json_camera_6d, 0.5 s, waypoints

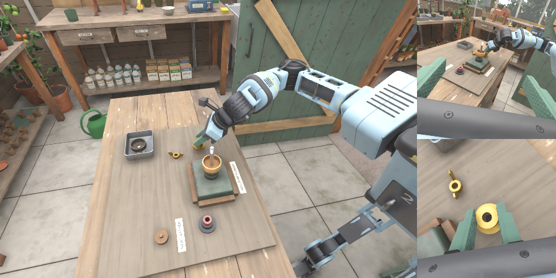R -37 2 754, -60 48 64, 20 -69 70, 29. L 308 244 200, -57 -54 62, 82 -40 41, 110. Base. Camera 604, 1 -70 -71
{"right": {"position": [-0.037, 0.002, 0.754], "rotation": [-0.774, -0.550, -0.314, 0.204, -0.686, 0.699], "gripper": 0.029}, "left": {"position": [0.308, 0.244, 0.200], "rotation": [-0.033, -0.742, -0.669, 0.820, -0.403, 0.406], "gripper": 0.110}, "base": [0.000, 0.000, 0.000]}

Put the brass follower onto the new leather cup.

{"right": {"position": [-0.032, -0.072, 0.662], "rotation": [-0.785, -0.492, -0.377, 0.095, -0.696, 0.712], "gripper": 0.000}, "left": {"position": [0.308, 0.244, 0.200], "rotation": [-0.033, -0.742, -0.669, 0.820, -0.403, 0.407], "gripper": 0.110}, "base": [0.000, 0.000, 0.000]}
